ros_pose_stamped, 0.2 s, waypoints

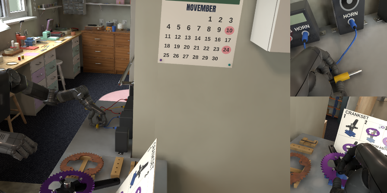R 424 -348 1022, 34 38 -86, 94 -13 31, 7, tips 17 31 106, 18 62 108, 6 44 74, -10 40 66, -22 39 60. L 525 222 840, 5 -42 -91, -99 -11 0, 7, tips 17 -32 107, 18 -62 108, 6 -44 74, -10 -40 66, -21 -39 60. Base. Camera 873 -1157 1578, -6 93 -36, 100 8 4
right_pose: {position: {x: 0.4238, y: -0.3475, z: 1.0222}, orientation: {x: -0.704, y: -0.659, z: -0.264, w: 0.025}}
right_gripper: {position: 0.0068}
right_thumb: {thumb_x: 0.0175, thumb_y: 0.0312, thumb_z: 0.1063}
right_index: {index_x: 0.0182, index_y: 0.0624, index_z: 0.1081}
right_middle: {middle_x: 0.0064, middle_y: 0.0437, middle_z: 0.0742}
right_ring: {ring_x: -0.0096, ring_y: 0.0401, ring_z: 0.0658}
right_little: {little_x: -0.0216, little_y: 0.0391, little_z: 0.0595}
left_pose: {position: {x: 0.5251, y: 0.2223, z: 0.8395}, orientation: {x: 0.729, y: -0.649, z: 0.162, w: 0.144}}
left_gripper: {position: 0.0066}
left_thumb: {thumb_x: 0.0175, thumb_y: -0.0315, thumb_z: 0.1068}
left_index: {index_x: 0.0180, index_y: -0.0625, index_z: 0.1081}
left_middle: {middle_x: 0.0061, middle_y: -0.0438, middle_z: 0.0738}
left_ring: {ring_x: -0.0098, ring_y: -0.0405, ring_z: 0.0657}
left_little: {little_x: -0.0214, little_y: -0.0388, little_z: 0.0596}
base: {forward: 0.0000, left: 0.0000, turn_left: 0.000}

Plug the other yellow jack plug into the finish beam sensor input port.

right_pose: {position: {x: 0.4236, y: -0.3476, z: 1.0223}, orientation: {x: -0.704, y: -0.659, z: -0.264, w: 0.025}}
right_gripper: {position: 0.0069}
right_thumb: {thumb_x: 0.0170, thumb_y: 0.0313, thumb_z: 0.1063}
right_index: {index_x: 0.0182, index_y: 0.0622, index_z: 0.1081}
right_middle: {middle_x: 0.0063, middle_y: 0.0437, middle_z: 0.0744}
right_ring: {ring_x: -0.0097, ring_y: 0.0401, ring_z: 0.0654}
right_little: {little_x: -0.0214, little_y: 0.0391, little_z: 0.0596}
left_pose: {position: {x: 0.5250, y: 0.2220, z: 0.8388}, orientation: {x: 0.729, y: -0.649, z: 0.162, w: 0.145}}
left_gripper: {position: 0.0000}
left_thumb: {thumb_x: 0.0175, thumb_y: -0.0365, thumb_z: 0.1068}
left_index: {index_x: 0.0180, index_y: -0.0573, index_z: 0.1081}
left_middle: {middle_x: 0.0066, middle_y: -0.0435, middle_z: 0.0743}
left_ring: {ring_x: -0.0099, ring_y: -0.0405, ring_z: 0.0657}
left_little: {little_x: -0.0212, little_y: -0.0387, little_z: 0.0597}
base: {forward: 0.0001, left: 0.0001, turn_left: 0.000}
